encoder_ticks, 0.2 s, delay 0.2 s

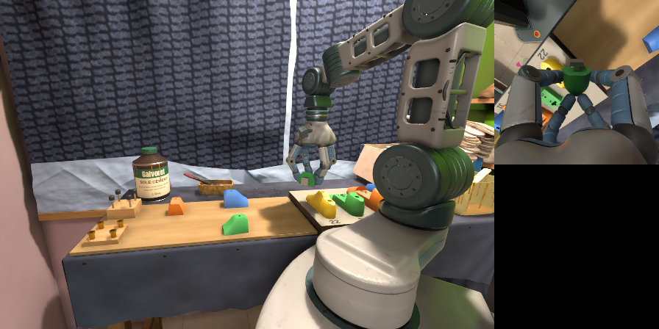R joints 113 -79 -7 121 -1 66 14, 228 -308 125, 0 1 -100, 67 -74 -1, 37, tips 0 -41 157, 41 0 157, 0 15 148, -16 0 149. Torso joints 447. Base. Camera 55 339 324, 51 -82 -25, -85 -53 1
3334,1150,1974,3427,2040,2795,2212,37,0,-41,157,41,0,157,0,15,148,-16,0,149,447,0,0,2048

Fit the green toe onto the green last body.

3362,1224,2039,3357,2043,2800,1906,22,0,-22,151,11,-1,146,2,13,147,-14,0,148,447,0,0,2048
